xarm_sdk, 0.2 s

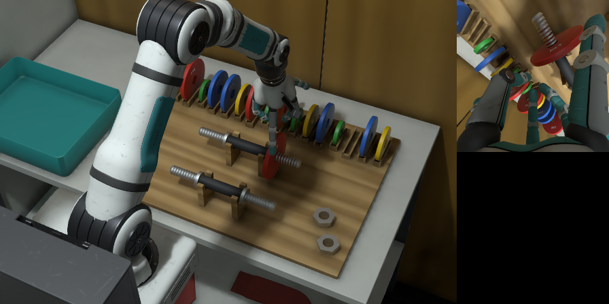R 659 -56 172, 21 0 -98, 1 100 0, 21, tips 0 -19 146, 107 -35 135, 11 15 147, -11 15 147, -103 -33 137. Base. Camera -482 -537 1354, 60 33 -73, 45 -89 -3
arm.set_servo_cartesian([659.0, -55.6, 171.9, -179.9, 11.9, 179.7])
arm.set_gripper_position(114)
arm.move_thumb(0.0, -18.8, 146.4)
arm.move_index(106.6, -34.7, 134.9)
arm.move_middle(10.9, 15.1, 146.5)
arm.move_ring(-10.5, 15.2, 146.7)
arm.move_little(-102.8, -33.5, 137.3)
base.move(0.0, 0.0, 0.0)

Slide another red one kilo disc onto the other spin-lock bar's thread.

arm.set_servo_cartesian([708.1, -41.4, 171.8, -180.0, 12.0, 179.7])
arm.set_gripper_position(120)
arm.move_thumb(0.0, -19.2, 145.9)
arm.move_index(110.9, -35.8, 131.1)
arm.move_middle(11.1, 15.6, 146.8)
arm.move_ring(-10.4, 15.6, 146.7)
arm.move_little(-111.8, -36.5, 130.3)
base.move(0.1, -0.2, 0.0)
